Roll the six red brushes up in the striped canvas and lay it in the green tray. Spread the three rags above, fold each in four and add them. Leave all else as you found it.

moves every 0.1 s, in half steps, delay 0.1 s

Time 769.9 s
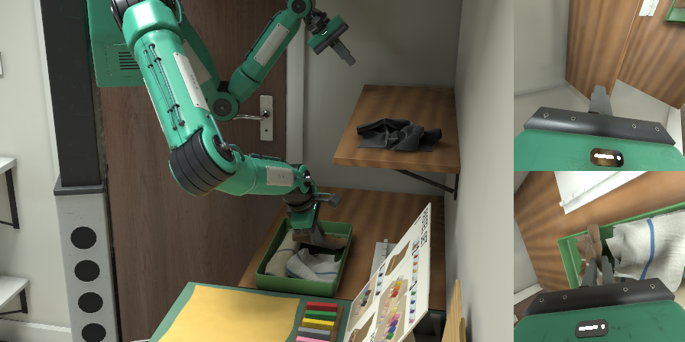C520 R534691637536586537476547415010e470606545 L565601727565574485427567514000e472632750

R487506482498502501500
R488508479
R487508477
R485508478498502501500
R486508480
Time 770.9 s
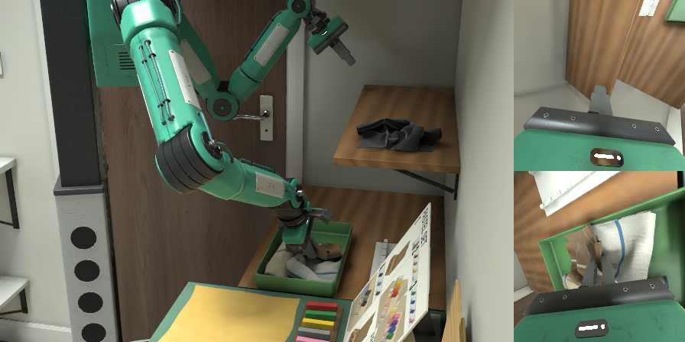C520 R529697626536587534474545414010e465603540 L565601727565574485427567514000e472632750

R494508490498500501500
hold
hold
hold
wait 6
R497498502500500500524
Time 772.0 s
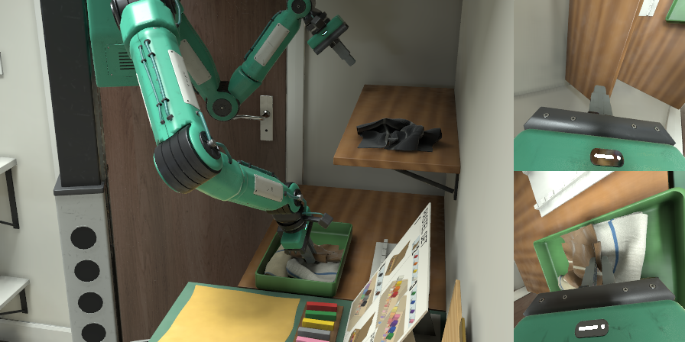C520 R528699624535587534474544414010e464603540 L565601727565574485427567514000e472632750

hold
hold
R498498501
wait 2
R497492499
R495484496
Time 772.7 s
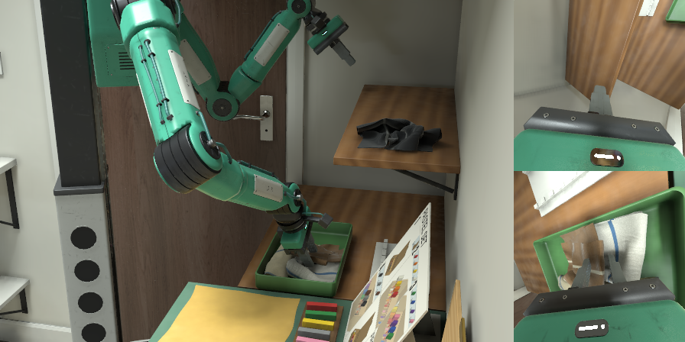C520 R528698624535587534474544414034e464602540 L565601727565574485427567514000e472632750

R492476493497498499500
R490472490e504476484
R490468490
R490468490498498501500
R488466491498496501500
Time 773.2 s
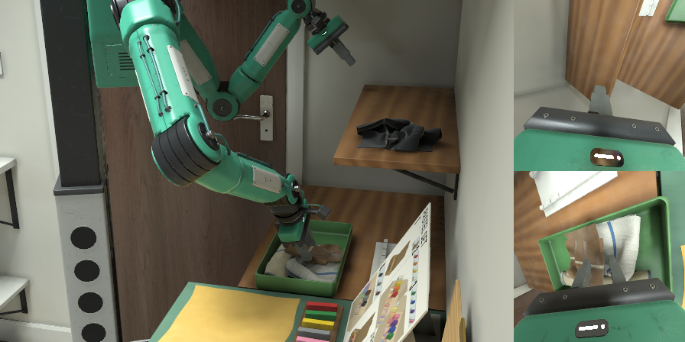C520 R526691622534588533475543413034e464597535 L565601727565574485427567514000e472632750

R487462489496494500500
R481454488493490500500
R480450486490488499500
R480448486488486500500
R480448486488486500500
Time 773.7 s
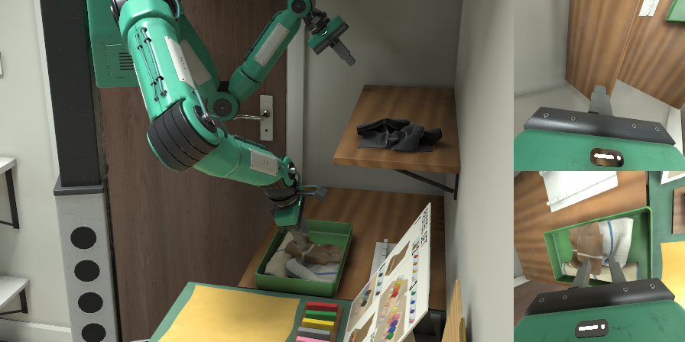C520 R522680618532590530483536408034e464587530 L565601727565574485427567514000e472632750

R480448486490486499500
R480448486489486497500
R481446488486484496500
R484446488485482495500
R484446488487480494500
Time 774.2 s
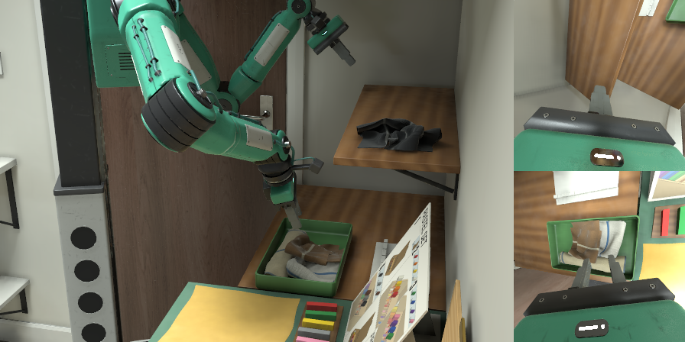C520 R518666614531592524497526404034e462576525 L565601727565574485427567514000e472632750

R486448487487480494500
R487458489488484495500
R490468494491490496500
R494482497
R497492499499498498500
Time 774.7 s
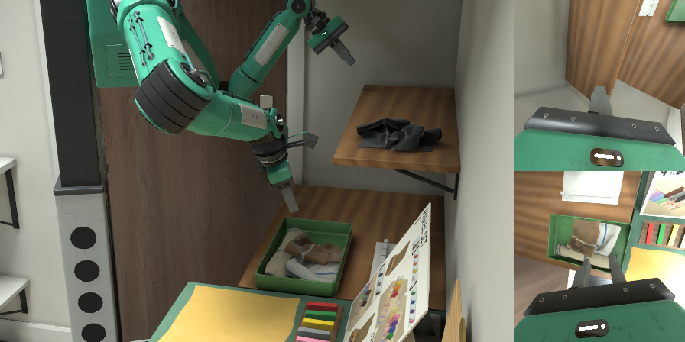C520 R516657611532593520510518402034e461569523 L565601727565574485427567514000e472632750

R498498501
hold
hold
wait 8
L497498502500502500500e503492530
Le507488556
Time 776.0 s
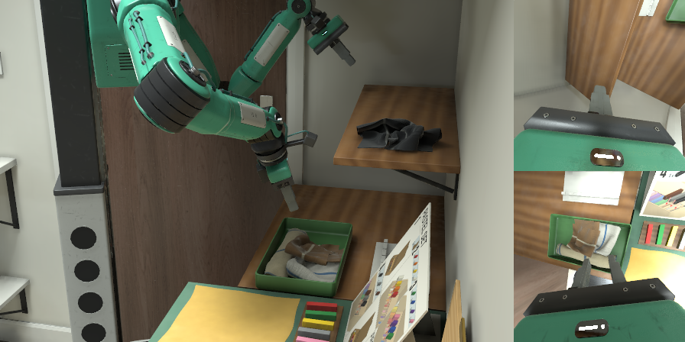C520 R516657611532593520510518402034e461569523 L565601726565574484427567514000e472631752

Le506488552
hold
hold
hold
hold
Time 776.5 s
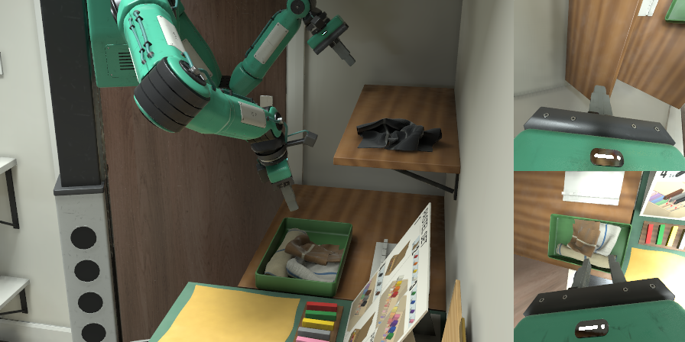C520 R516657611532593520510518402034e461569523 L565601727565574484427567515000e473630759

hold
R503486501497498499506 L497500499498500501538
R508474498497494499500 L497500495
R511460491496490498500 L498500488497498502500
R515448489495488496500 L497500483495498503500
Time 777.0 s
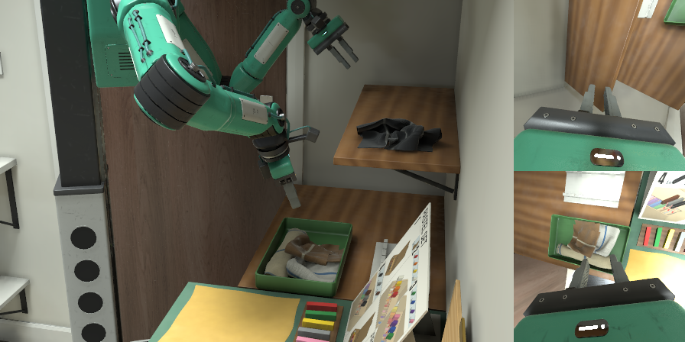C520 R517652610532593520514516402040e461566522 L565602725564575484426566513038e473630757

R517444490494488497500 L496500481495498503500
R517444490494488497500 L496502481495498503500
R516444491495488496500 L497502483494498506500
R515442489495488496500 L497502483494498506500
R517442490494488497500 L496500481495498503500
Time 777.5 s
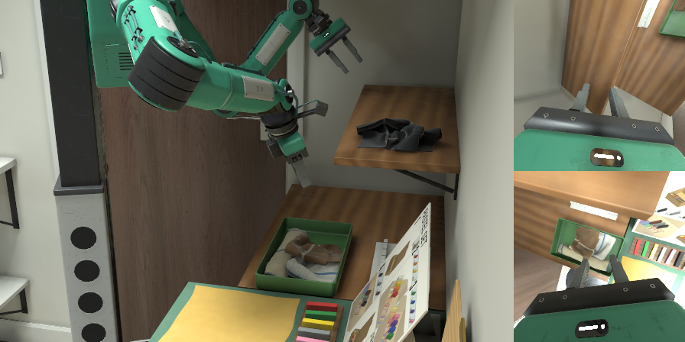C520 R522638606533593519526511404040e459557520 L565603720562576481424564509038e474630753

R518444492494488497500 L496502481495500503500
R518444495496488493500 L496502481494500506500
R518442495497486490500 L497502479494498506500
R520442498498486492500 L496502477493498504500
R520444498498488492500 L496502477493498504500
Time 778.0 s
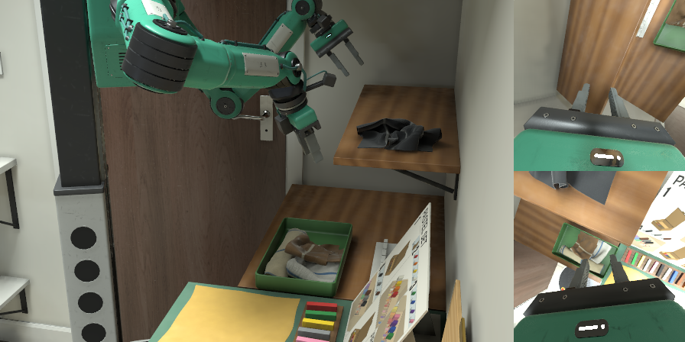C520 R528623604536591520537505407040e457551519 L564604714559578478421561504038e475630749

R522444499497488490500 L496502477494498506500
R526444501497486490500 L496502477494498506500
R532452504498486492500 L497504474492498507500e501500469
R541462507500486493500 L496504472491498505500
R550476511501488495500 L497504470491498505500
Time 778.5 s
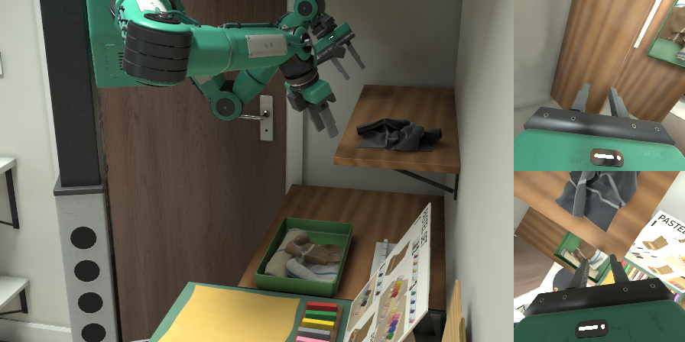C520 R536611605540589523549501413040e457550520 L564605706555579474418557499038e476630742

R555484512501488495500 L496504472492498507500
R555492515502488496500 L497502474492498507500
R552494514502488496500e537530513 L498500476494498506500
R542494513502490496500e532520512 L495500480493498504500
R531494510501494497500 L496500484495498503500
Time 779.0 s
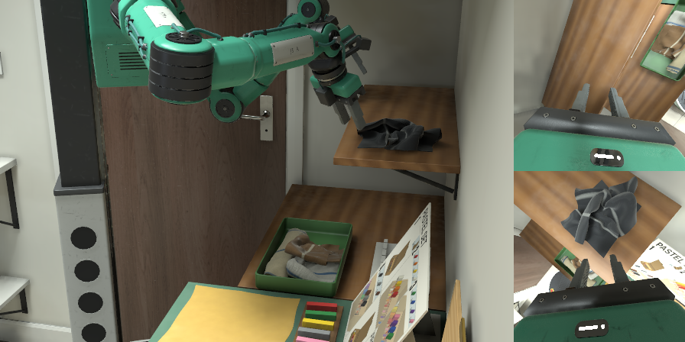C520 R551608608540587529558501418040e466558523 L564606699551580470415552494038e476629736

R513496506501498497500
R502496503
hold
hold
hold
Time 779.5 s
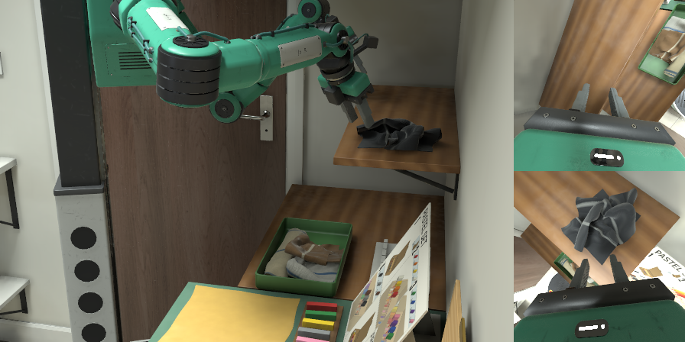C520 R553608608540587530559500419040e468559523 L564606698551580469415552493038e476629735

hold
hold
L498500504
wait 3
L497498502e506498515
Le515494547
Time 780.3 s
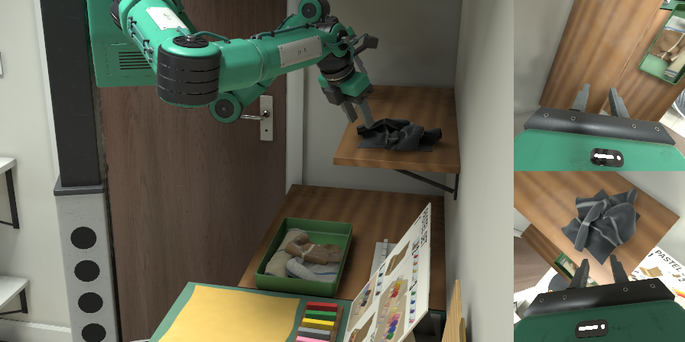C520 R553608608540587530559500419040e468559523 L564606698551580469415552493038e476629737

Le523486572
Le522480579
R498498504 Le522474579
L496498500e524470578
Le520474560
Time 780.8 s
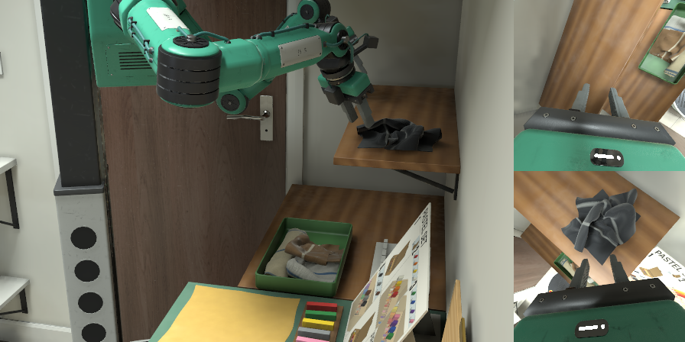C520 R553608608540587530559500419040e468559523 L564606698551580470415552493038e481624757

hold
hold
hold
hold
hold
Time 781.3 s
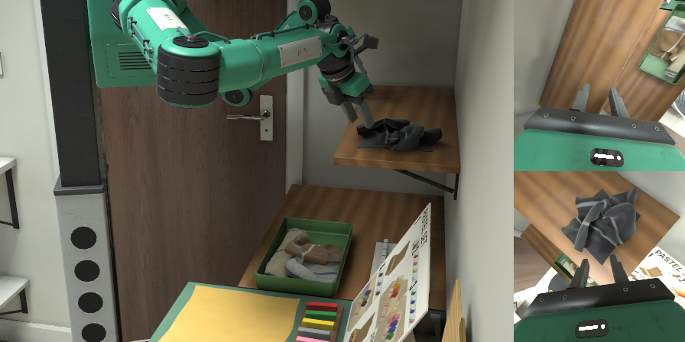C520 R553608608540587530559500419040e468559523 L564606698551580469415552493038e482623760

L498500492497500502500
L496502477494498506500
L496504461489496509500
L496506449485496511500
L494506446485496511500
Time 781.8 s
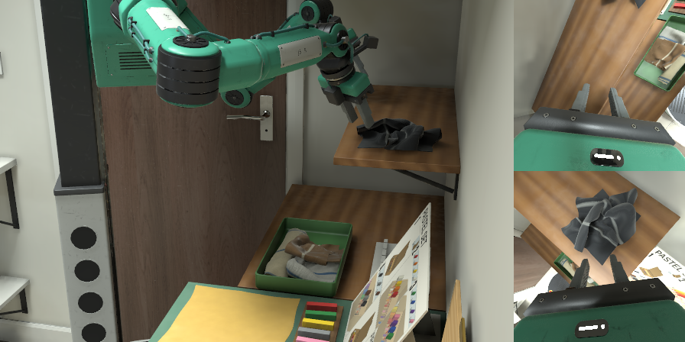C520 R553608608540587530559500419040e468559523 L564607690547581465412546487038e483623754

L494506446485496511500
L494506446485496511500
L496506445485496513500
L496506445485496513500
L497506446485496511500
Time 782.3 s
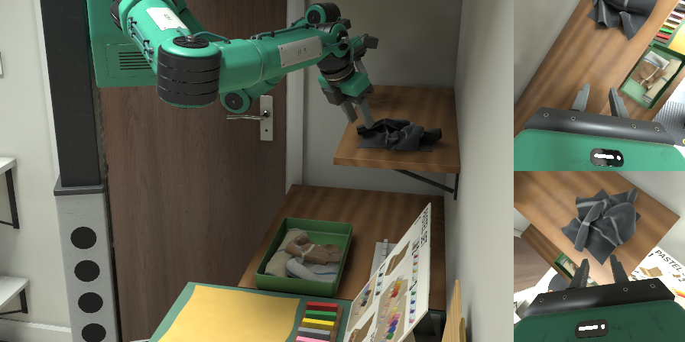C520 R553608608540587530559500419040e468559523 L563610675540580455408533478038e484624742

L496504456489496509500
L496502468491498508500
L497500486495498503500
L496498498
hold
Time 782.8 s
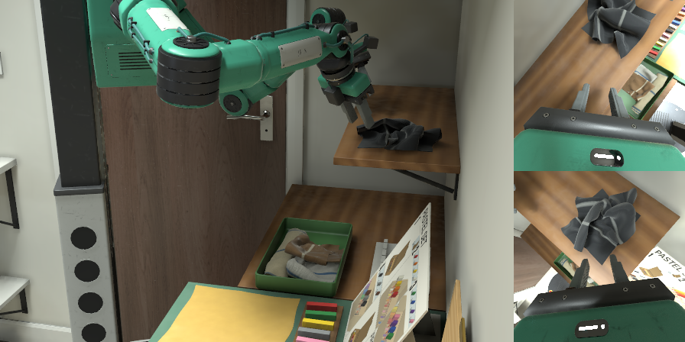C520 R553608608540587530559500419040e468559523 L563611668537579451407527474038e483624737

hold
hold
Le515490526
Le529476559
Le536466576
L498498504e538460575
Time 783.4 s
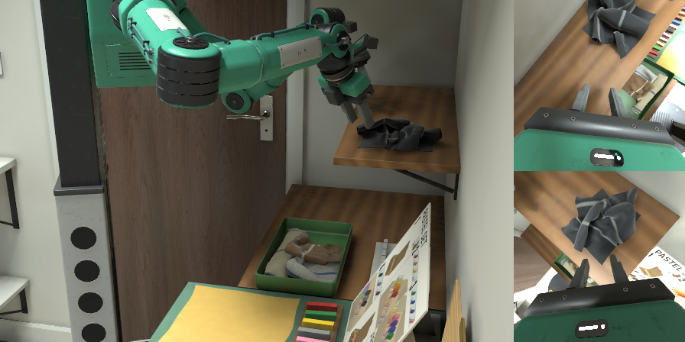C520 R553608608540587530559500419040e468559523 L563611668537579452407528474038e488620747

L497498502e538454570
Le529460555
L496498500
hold
hold
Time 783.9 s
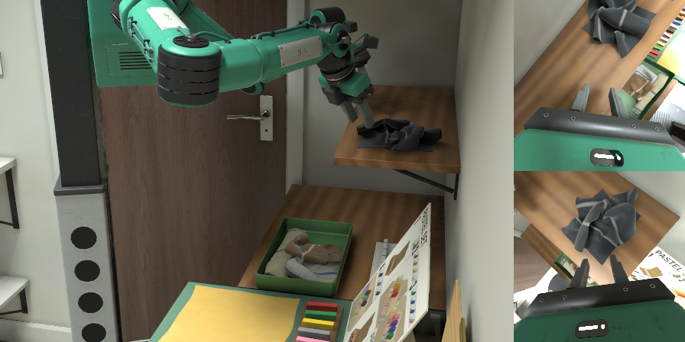C520 R553608608540587530559500419040e468559523 L563611668537579451407527474038e493613758

hold
hold
R499500503 L498500492497500502500
R501502502 L498500480494500506500
R502506503 L497502467491498508500
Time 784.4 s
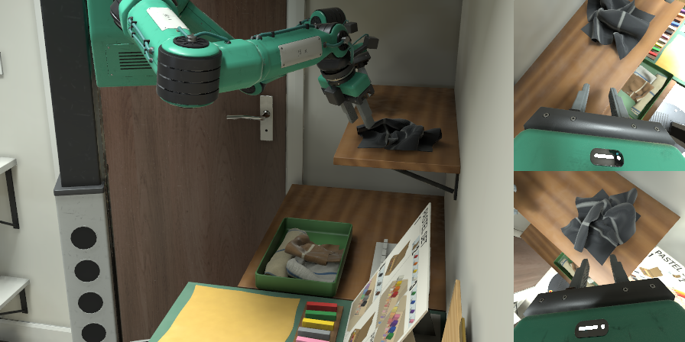C520 R553609608540587530559500419040e468559523 L563611666536579450407525473038e493613756

R504510502500502500500 L496502456487496510500
R505510504 L496504452485496511500
R505508504 L496502452485496511500
R505508504500502500500 L496502452485496511500
R505510504 L496502452487496510500
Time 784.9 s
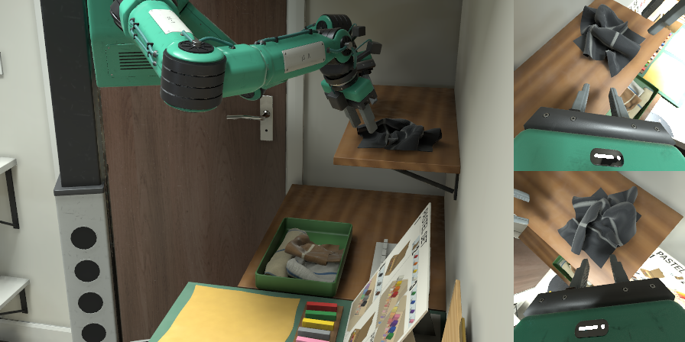C520 R555612609541587529557501418040e470562524 L563612653530575441406512468038e493615746

R505510504499502498500 L497502451487496510500
R505508504499502498500 L498502455487496510500
R502506503500502500500 L497502463489496509500
R500504504 L497500474492496507500
L498498488495498503500
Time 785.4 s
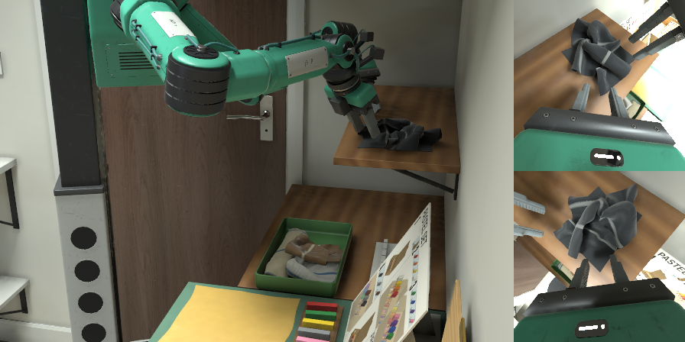C520 R557614609541587529556501417040e471563525 L563613642526571435407501464038e492616738

hold
hold
hold
R498498501
L497498502
hold
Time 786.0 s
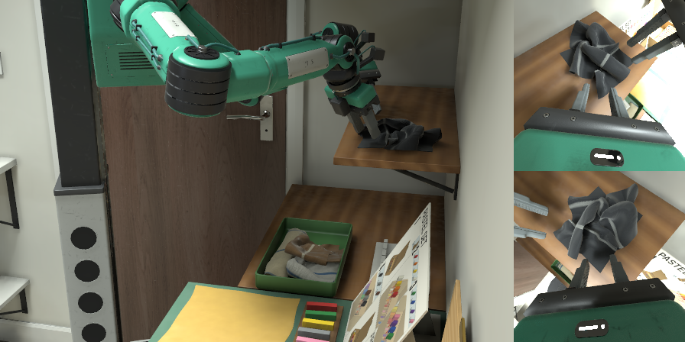C520 R557614609541587529556501417040e471564525 L563613641526571434407501464038e492616737

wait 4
R499500503500502500500 L500502500500498500500
R501504506 L501508497
R505510509500504500500 L502514492503496501500
R508512509 L504516491503494501500
R508512509499504498500 L502516492501494502500
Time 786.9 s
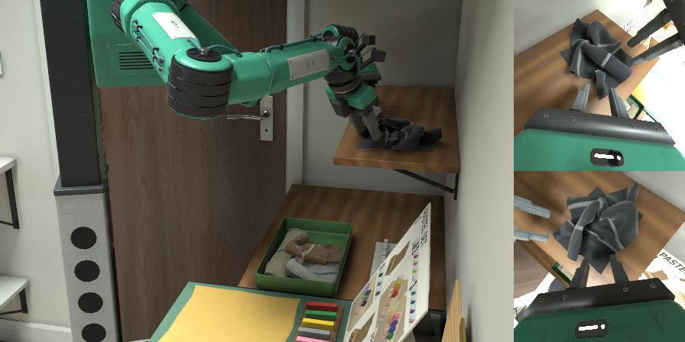C520 R558616610542587528554501416040e473566526 L564616640527572436408501461038e491617736

R505512509 L501516495500496500500
R501510506 L500512496500498500500
R500508504 L500510496
R499508503 L498510497
R498508504 L499510498
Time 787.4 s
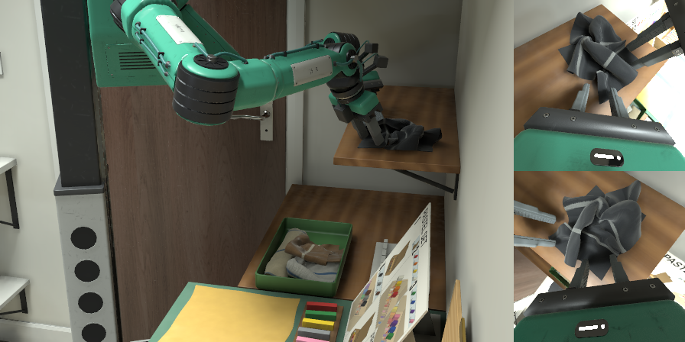C520 R560619611542586527553500415040e474568527 L565620638529572437409500459038e491617734

R498506504 L500506500
R499504505 L500504500
hold
hold
hold
